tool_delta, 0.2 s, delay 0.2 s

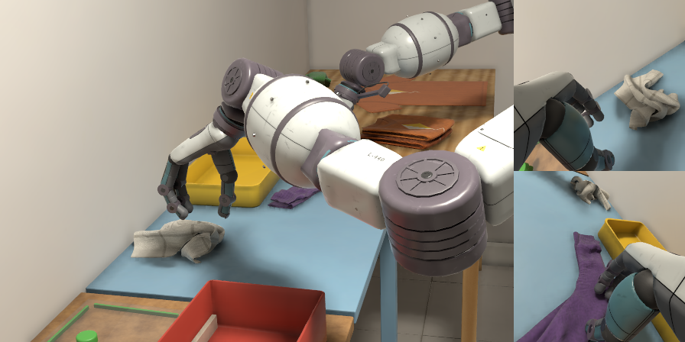R 129 613 1746, 2 100 0, -92 2 -40, 45, tips 21 25 153, 30 90 154, 6 91 154. L -127 509 1288, 0 100 0, 95 0 -30, 51, tips 21 -22 153, 30 -94 155, 6 -94 155. Base. Camera 645, -2 33 94, 100 6 0

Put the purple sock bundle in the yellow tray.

R503501520500499503500t500500500i500500500m500500500 L500500500500500500499t500500500i500500500m500500500 B500500500
